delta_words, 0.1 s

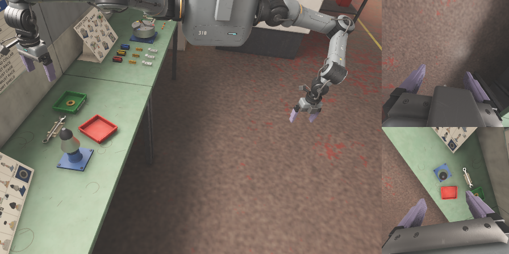R -523 595 813, -5 100 2, -90 -5 43, 94. L 625 852 909, 0 100 0, -100 0 -9, 94. Base. Camera 2043, 6 72 69, 100 -8 0

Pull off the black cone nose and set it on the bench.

R right 6 down 6 near 4 ccw 2 tipright 2 L right 0 B500500500
